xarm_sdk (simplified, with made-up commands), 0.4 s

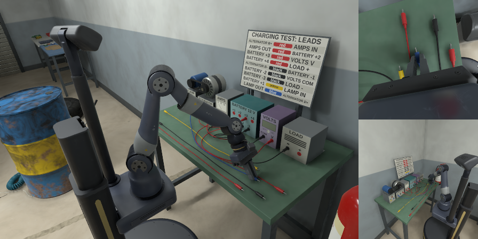R 399 -325 15, 5 -50 -86, -99 -12 1, 11. Base. Camera -215 -815 723, 45 75 -48, 82 -56 -10
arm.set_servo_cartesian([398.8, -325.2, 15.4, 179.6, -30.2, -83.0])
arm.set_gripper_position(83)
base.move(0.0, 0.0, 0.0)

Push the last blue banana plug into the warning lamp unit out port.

arm.set_servo_cartesian([398.4, -323.7, 33.0, 179.6, -30.1, -82.5])
arm.set_gripper_position(0)
